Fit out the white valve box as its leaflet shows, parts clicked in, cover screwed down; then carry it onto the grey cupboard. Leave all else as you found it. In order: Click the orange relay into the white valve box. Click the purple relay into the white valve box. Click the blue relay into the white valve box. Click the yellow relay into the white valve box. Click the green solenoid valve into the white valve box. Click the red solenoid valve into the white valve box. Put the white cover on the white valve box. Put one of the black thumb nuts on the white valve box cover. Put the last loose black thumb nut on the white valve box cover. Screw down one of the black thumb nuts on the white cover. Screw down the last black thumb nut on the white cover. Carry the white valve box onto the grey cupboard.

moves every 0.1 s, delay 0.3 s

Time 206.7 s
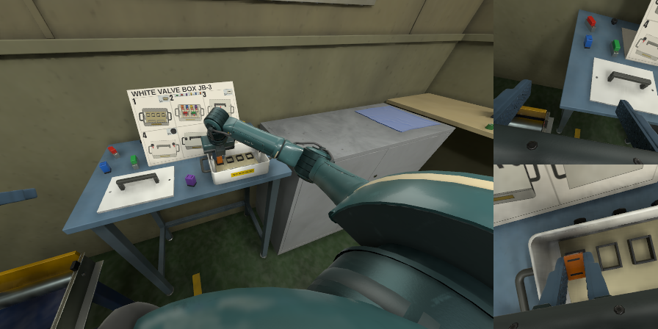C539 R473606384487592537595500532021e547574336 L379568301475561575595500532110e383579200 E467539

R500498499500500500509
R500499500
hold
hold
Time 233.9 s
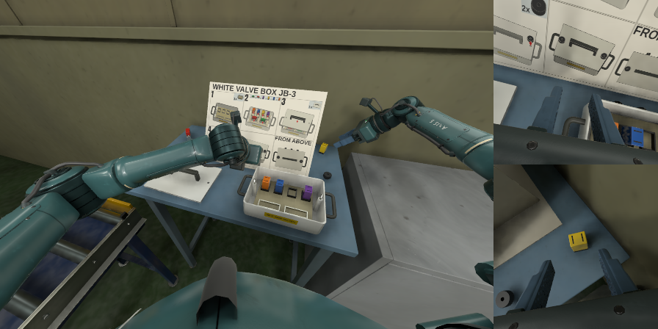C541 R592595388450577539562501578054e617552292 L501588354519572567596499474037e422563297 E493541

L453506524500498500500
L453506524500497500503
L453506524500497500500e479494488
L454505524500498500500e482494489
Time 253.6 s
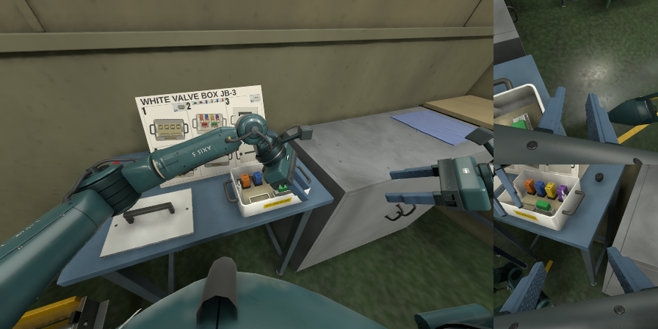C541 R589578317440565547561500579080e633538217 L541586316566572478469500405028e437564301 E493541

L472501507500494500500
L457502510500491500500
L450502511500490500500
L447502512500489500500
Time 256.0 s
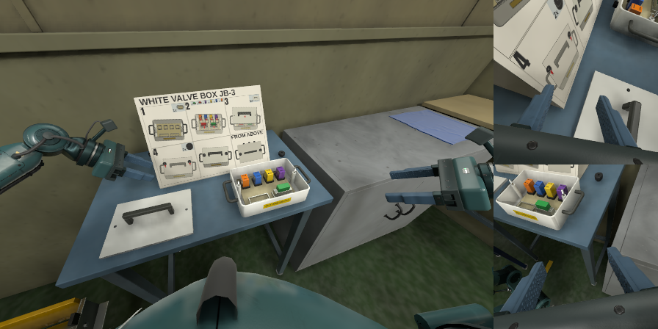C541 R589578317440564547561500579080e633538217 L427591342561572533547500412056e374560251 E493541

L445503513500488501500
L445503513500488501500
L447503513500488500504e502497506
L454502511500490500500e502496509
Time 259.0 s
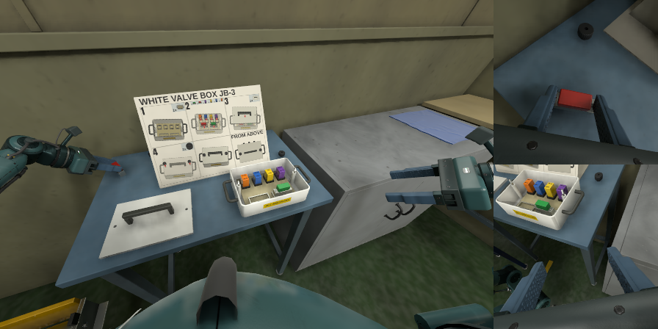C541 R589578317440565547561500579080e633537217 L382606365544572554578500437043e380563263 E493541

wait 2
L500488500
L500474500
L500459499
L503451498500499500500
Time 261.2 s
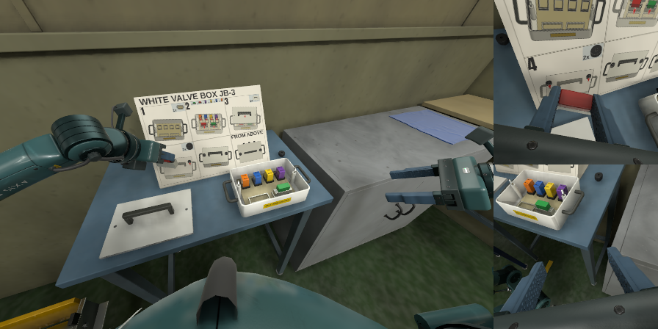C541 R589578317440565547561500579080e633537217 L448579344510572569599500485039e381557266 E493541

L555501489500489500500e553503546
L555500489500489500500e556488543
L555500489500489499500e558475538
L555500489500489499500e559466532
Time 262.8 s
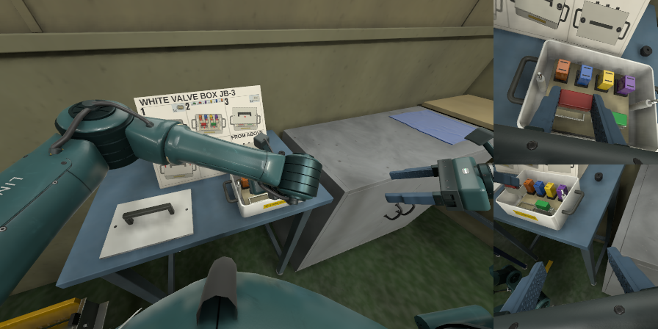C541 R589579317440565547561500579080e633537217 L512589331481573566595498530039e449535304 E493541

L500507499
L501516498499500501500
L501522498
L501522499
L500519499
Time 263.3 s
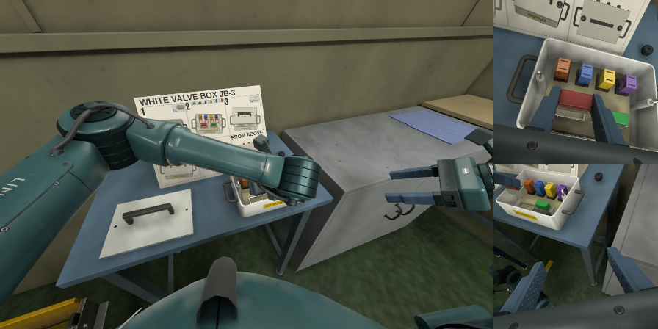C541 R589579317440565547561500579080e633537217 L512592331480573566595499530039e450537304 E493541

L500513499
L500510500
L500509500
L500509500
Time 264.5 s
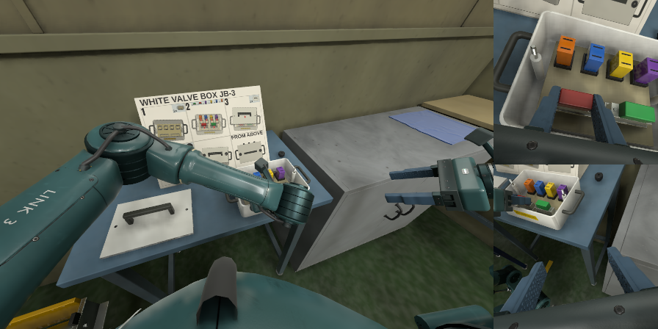C541 R589579317440564547561500579080e633537217 L513604331480571567595499530039e452544304 E493541

R480495517501488503512 L500500499
R469492526502482504500 L500499499
R462489529503477505507 L500499499499500499514
R459487531503474505500 L500499499499500500509
R458487532502474506507
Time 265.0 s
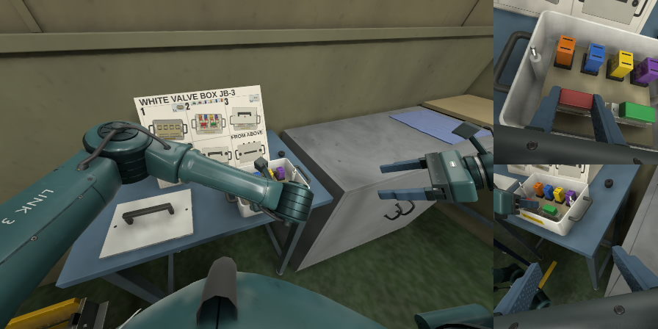C541 R583577321433562540552501585092e634538223 L513604330480572566595499530039e452544304 E493541

R458488533501474506500
R461489531500475506504 L500498500
R467490526500479505500 L500489500
R475492519500484504500 L500478500
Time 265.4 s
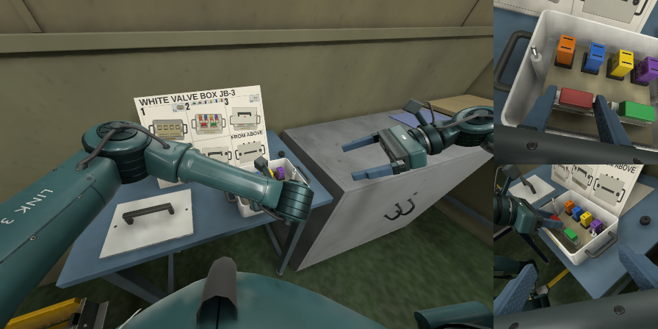C541 R564571336416554510512500599106e634543259 L513604330480573565595500530048e451544304 E493541

R486495510501491502500 L499464500
R495499504 L495457500500501500500
R500500501 L483465500501509500500e470473498
Re499497498 L468479501501517500503e446478495
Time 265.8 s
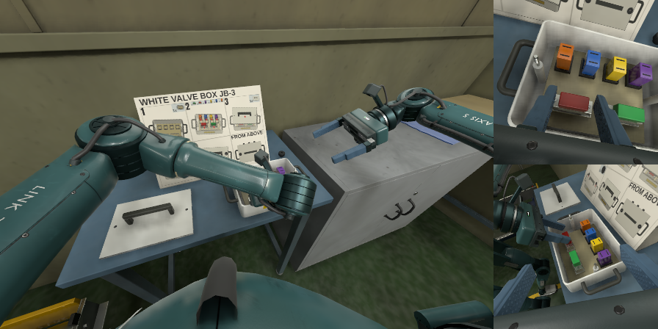C541 R553568344413549489488501599110e627545278 L513598330480573565596500530048e451541304 E493541

R499500500 L456492502501523500500
L452500501501525500500
L451505498501525501500
L451505496501525501497
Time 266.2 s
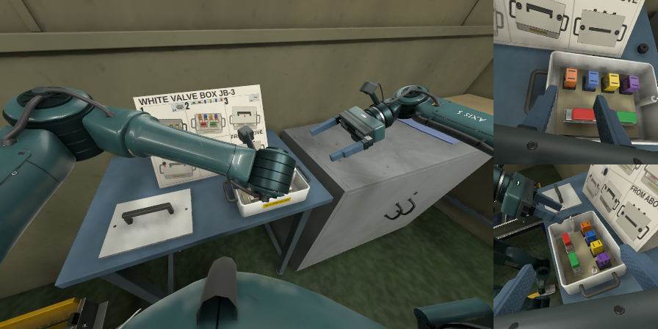C541 R553567344413549489487500599110e626544280 L503584331492572569599499513048e438531303 E493541

L450505494501525500500e419503446
L450505492500524500500e428504437
L451506489500524500500e436505428
L452506487500524500500e449504425
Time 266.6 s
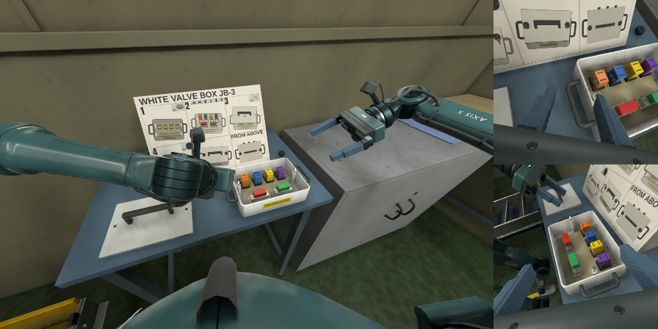C541 R553568344413549489487500599110e626544280 L480586329520571568596499472045e395531284 E493541

L458504487501521500500e465500434
L465503489501518499500e478500447
L469503489500516500503
L470503489500516500500
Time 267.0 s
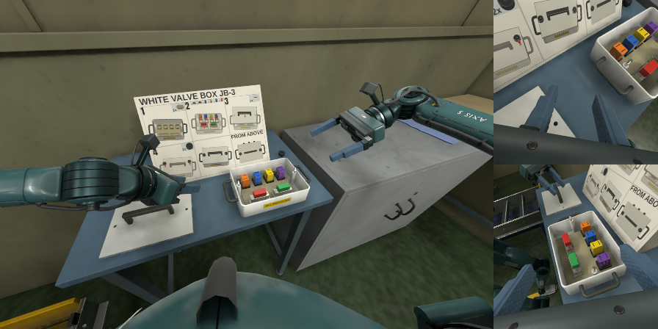C541 R553568344413549489487500599110e626544280 L462588324540570559583499444045e377533262 E493541

L471503488501516500497
L471503487501516499494e494519467
L468503484500519499500e496518470
L463503481500522499500
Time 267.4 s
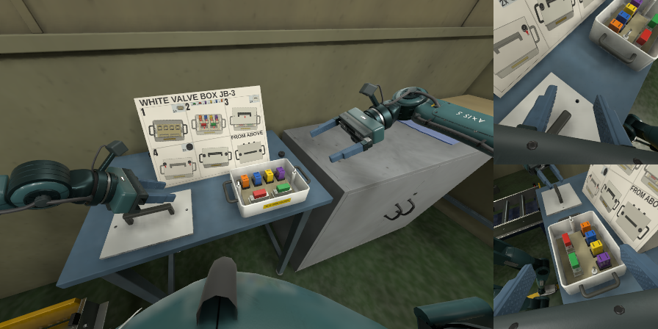C541 R553568344413549489487500599110e626544280 L449590320553569549568499427048e370535241 E493541

L463502481501522499500
L467502482501519499500
L476501487501514500500
L488501493500508500500
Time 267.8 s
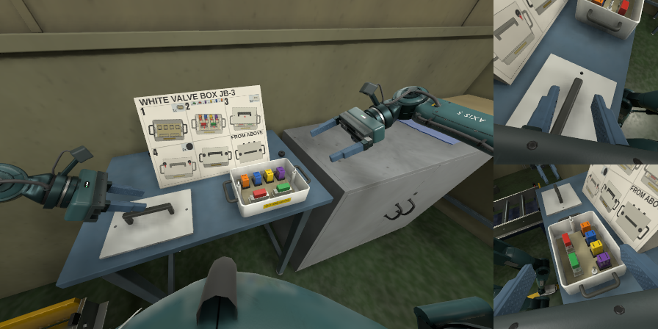C541 R553568344413549489487500599110e626544280 L434590313566568534546499411042e368541228 E493541

hold
L500501500
hold
hold
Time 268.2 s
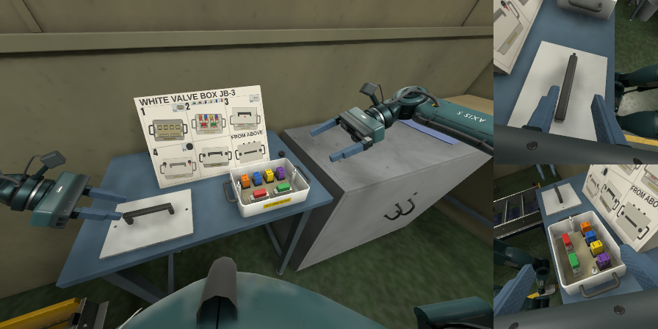C541 R553568344413549489487500599110e626544280 L426591309571567523531500405042e368543224 E493541

hold
L505508505500501500496
L511517511500501500494
L514523513500501500500
L515523512
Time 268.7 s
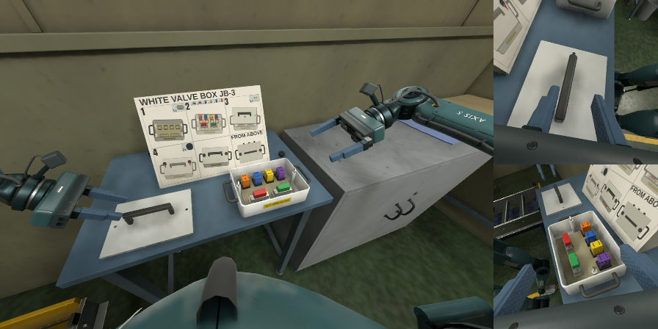C541 R553568344413549489487500599110e626544280 L426591309571567523531500405042e368543224 E493541

L516521508
L515519506
L511514503
L506508502
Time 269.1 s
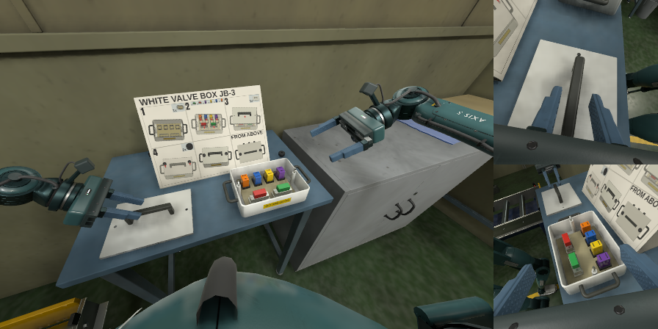C541 R553568344413549489487500599110e626544280 L432600314571567521529500404036e368542233 E493541

L503503501
hold
hold
L500499500500500501464
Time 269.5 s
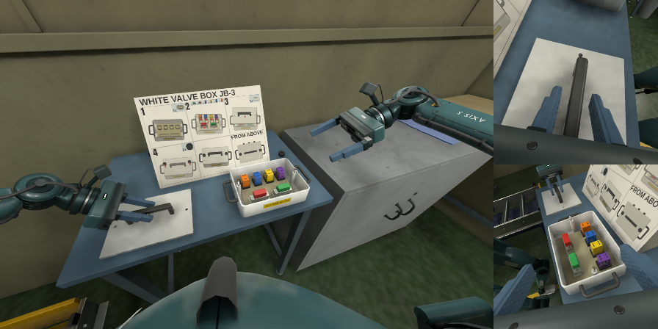C541 R553568344413549489487500599110e626544280 L436606315571567521529500404036e369542238 E493541

hold
hold
hold
hold
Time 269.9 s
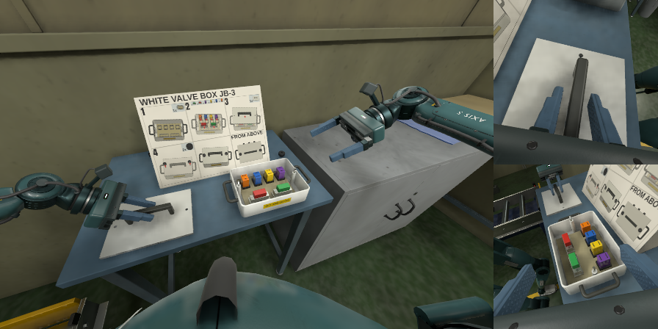C541 R553568344413549489487500599110e626544280 L436605315571567522529500404029e369542239 E493541

hold
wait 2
L499490500
L500477500
L501461500
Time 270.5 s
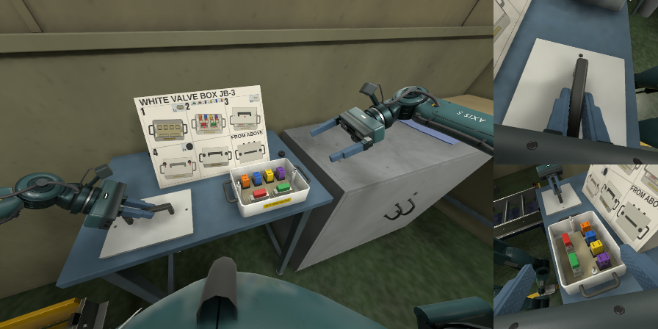C541 R553568344413549489487500599110e626544280 L436605315571567522529500404016e369542239 E493541

L503452500e500491492
L515453505e501487503
L530462509e504484518
L544478513
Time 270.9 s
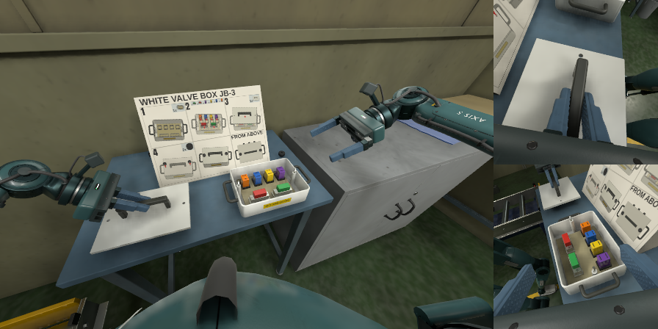C541 R553568344413549489487500599110e626544280 L437594315570568522529500404016e369541236 E493541

L551491516
L554498517
L554499517
L555499516501500499500e526482547
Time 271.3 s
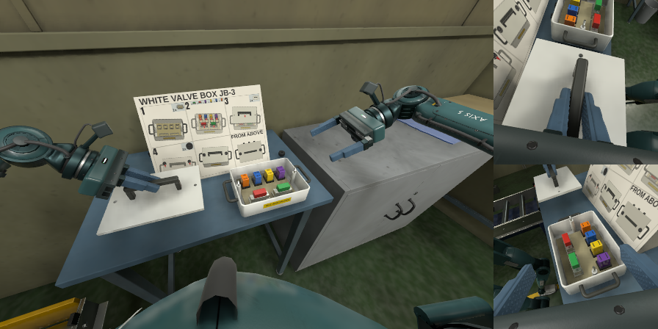C541 R553568344413549489487500599110e626544280 L450581319570568521529500404016e370534243 E493541

L555499516
L554498517
L554499517
L554499517
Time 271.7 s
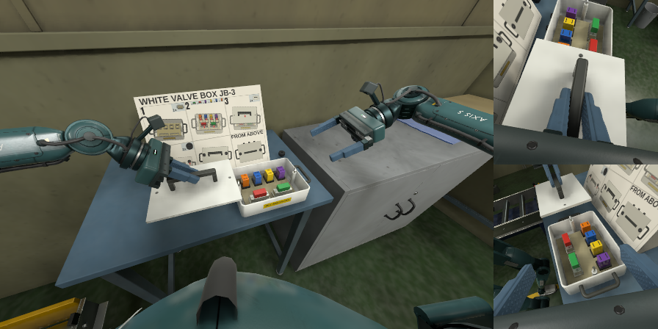C541 R553568344413549489487500599110e626544280 L473581326571567521529500404016e378528262 E493541

L554499517
L554499517e550487533
L554499517
L547499515
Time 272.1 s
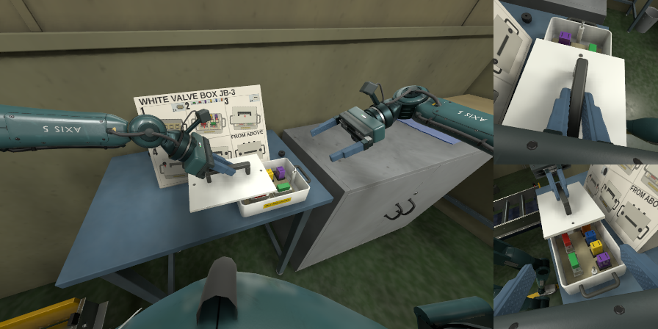C541 R553568344413549489487500599110e626544280 L499581334571567521529500404016e399520284 E493541

L539501512
L525504509
L514507506
L505506503
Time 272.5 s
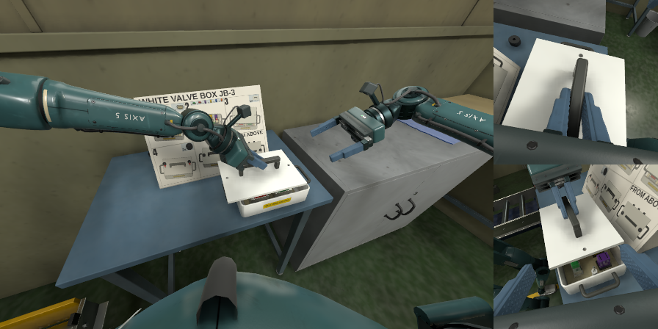C541 R553568344413549489487500599110e626544280 L517581339571568521529500404016e414517293 E493541

hold
L500500500
hold
hold
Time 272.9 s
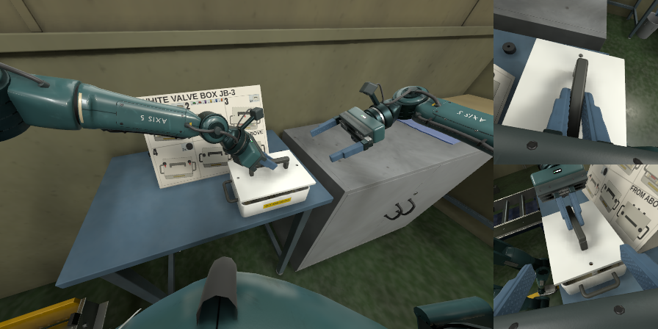C541 R553568344413549489487500599110e626544280 L523584341571567521529500404016e422519296 E493541

hold
L499501502500499500500
L498504503
L499504502
L499504501
L500503500
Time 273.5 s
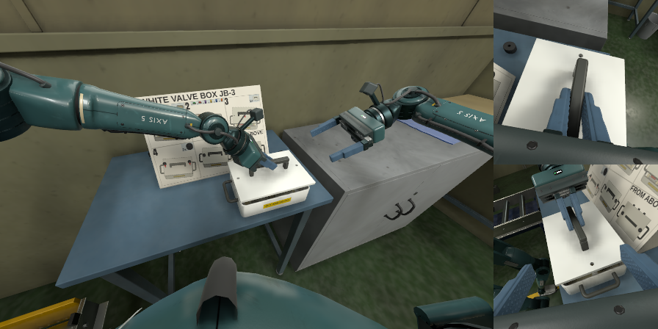C541 R553568344413549489487500599110e626544280 L522584342571567522530500405016e422519296 E493541

L500504500
L500503499
L499503499
hold
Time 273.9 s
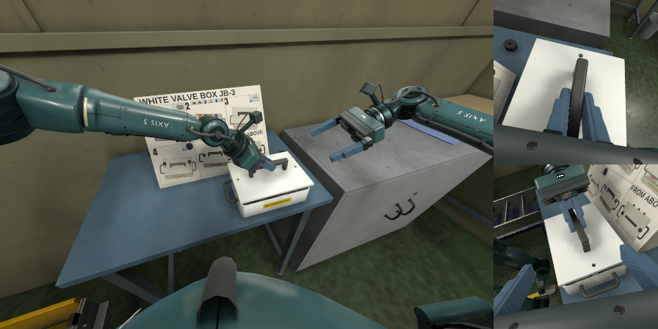C541 R553568344413549489487500599110e626544280 L522586342571567522530500405016e422520297 E493541

L500500500
hold
hold
L500503500
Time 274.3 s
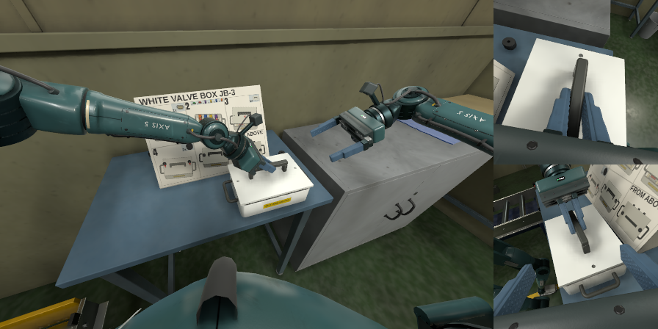C541 R553568344413549489487500599110e626544280 L522587342571567522530500405016e422521297 E493541

L500507500
L500508500
L499507500
hold
L499504499
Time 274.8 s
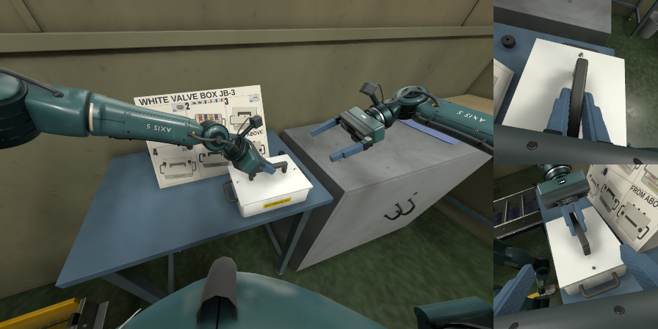C541 R553568344413549489487500599110e626544280 L522590342571567522530500405016e423522298 E493541

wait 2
R499507509500504499493 L500502499500500500518
R497515518500508498481 L500500499
R496523527500512496500
R495528532500514495484 L499497500
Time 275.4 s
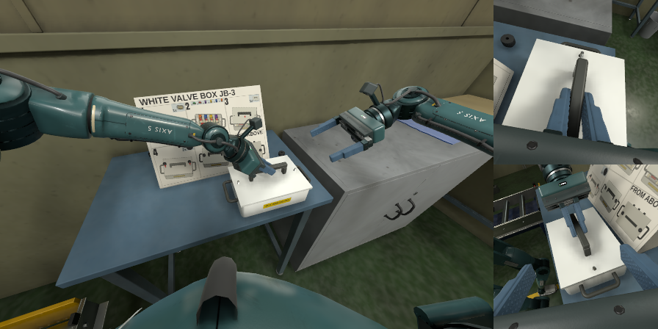C541 R553568344413549489487500599110e626544280 L522590342571567522530500405016e423522298 E493541

R495530535500516494500 L495490496499501497500
R495530536499516494484 L489480491497503493500
R495530536499516494500 L476476486495505488500
R495530536499517494484 L464477483494505484500
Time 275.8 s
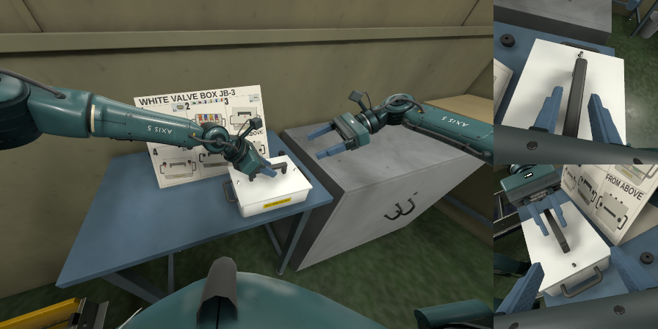C541 R551578356416554505506500600079e623546284 L522589342571567522530500405034e421522297 E493541

R496530536499517494500 L452486484493502483505
R496529535499516494489 L446495487493499485503
R497525530499514495500 L444501490493496488500
R498520523499511496500e487499514 L444502493493494492500
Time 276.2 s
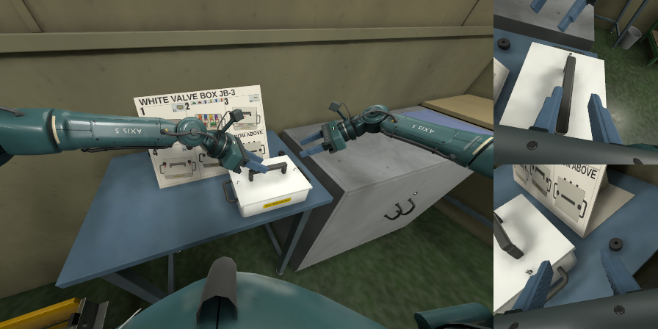C541 R549590370423560520526501597057e619548289 L513581337581556514524490403034e405533292 E493541

R499511513499506498500 L443502497493492495500
R500503506500503499500 L443503500494491498500
L443505503495491500505e478498464
L443505505496490502503
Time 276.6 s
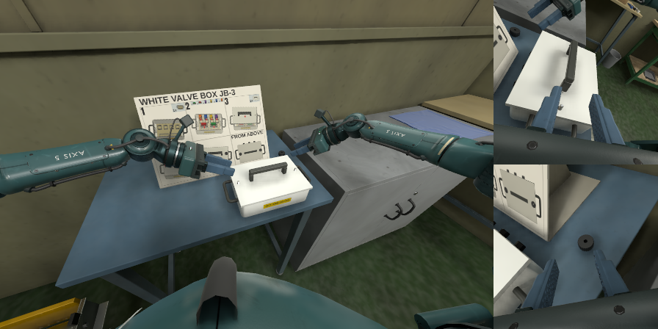C541 R547601382433566533545501590046e613549296 L490579332589543514526476406037e385547275 E493541

L442506509497489504500
L442508511498489505500
L442509513498488506500
L443510514498487508500
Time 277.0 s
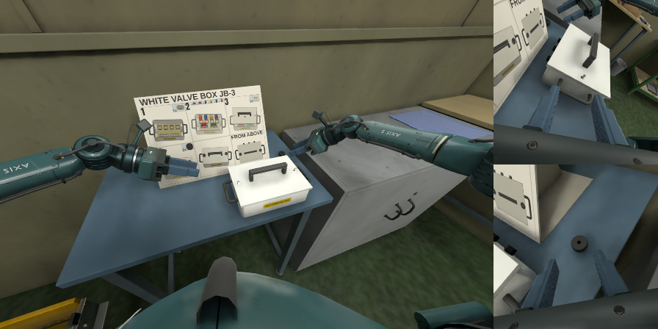C541 R547602384434567535547500588046e612549297 L466581333587543524539469413040e375547259 E493541

L443510516499486509500
L443511519500486509505
L445513525500484510500e498494496
L448515532500482511500e501494505
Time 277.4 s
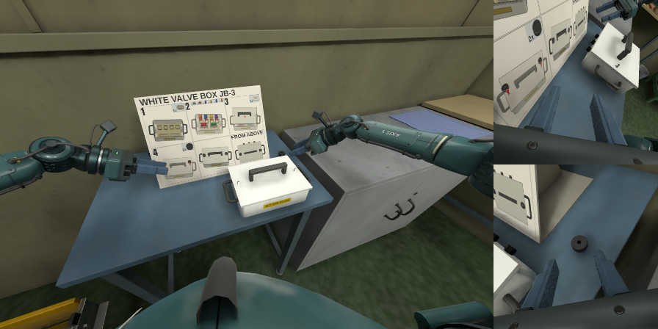C541 R547602384434567535547500588046e612549297 L441585339577551537556471422040e371546249 E493541

L454516541501480511500e504494516
L460519548501478511500
L468519554502477510500
L475519555502478510500
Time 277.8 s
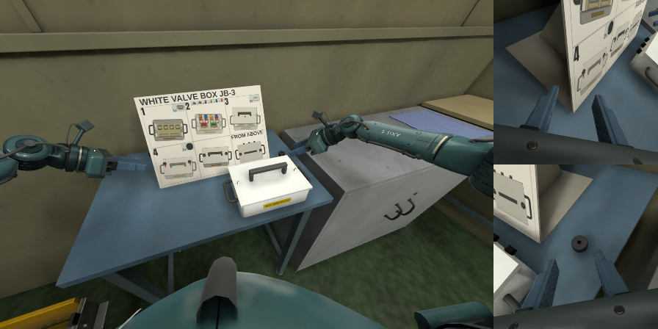C541 R547601384434567535547500588046e612549297 L418590349559561553576480438045e371544247 E493541

L482516549502481509504
L487512539502485507500
L492506522502491504497
L497503508501496501500
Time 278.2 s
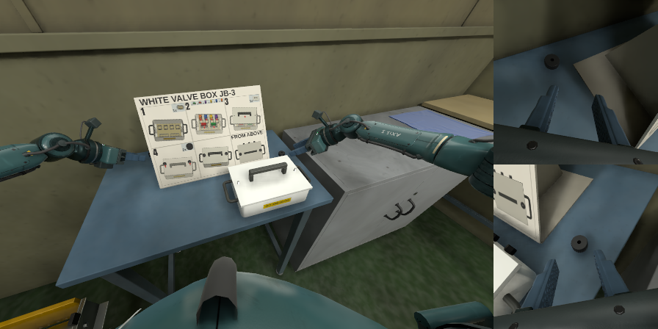C541 R547602384434567535547500588046e612549297 L403598370531567568593493464045e376542260 E493541

L500501502
hold
hold
hold
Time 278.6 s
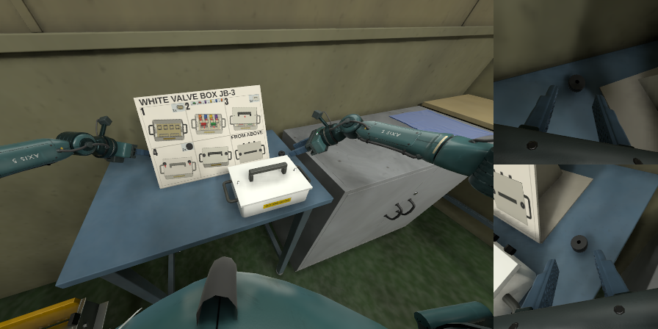C541 R547602384434567535547500588046e612549297 L399602380516567572598500478046e381541270 E493541

hold
hold
L502505505
L504511511
L505516515500501500500
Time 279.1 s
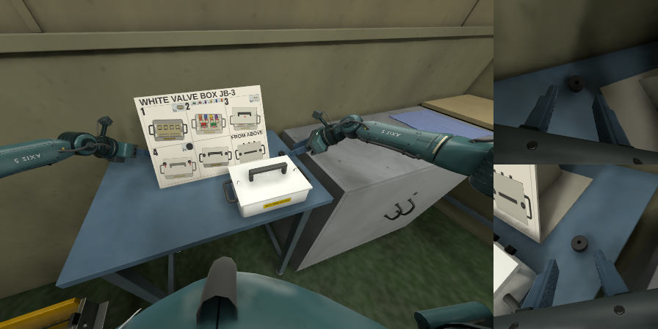C541 R547602384434567535547500588046e612549297 L399602381516567572598500478046e381541270 E493541

L505516516
L503514515
L503511513
L502508509
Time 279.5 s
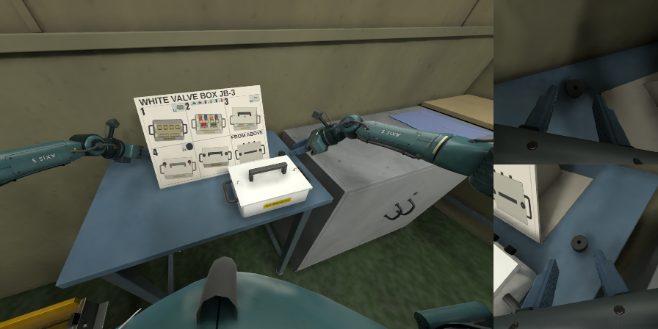C541 R547602384434567535547500588046e612549297 L401608386517567572597500477046e385546275 E493541

L501504505
hold
L500500500
L500500500499500500471
